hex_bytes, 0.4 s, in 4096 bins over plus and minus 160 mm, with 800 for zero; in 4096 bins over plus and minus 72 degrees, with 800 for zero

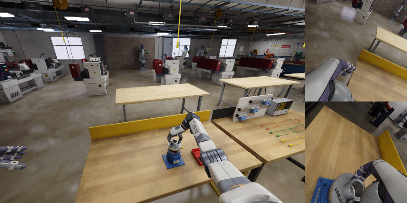R 158 606 650, 0 100 0, -100 0 8, 36, tips 15 21 124, 24 72 126, 6 71 125, -10 43 56, -22 41 51. L -440 330 285, 61 58 53, 72 -14 -68, 96, tips 15 12 123, 21 -106 124, 4 -106 125, -13 -107 122, -28 -104 102. Base. Camera 1643, 0 40 92, 100 0 0

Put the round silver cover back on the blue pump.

8017FB876800800800C72800800800800800800800800800800800800800800800800800800800800800000800800800800800800800800800800800800800800800800800800
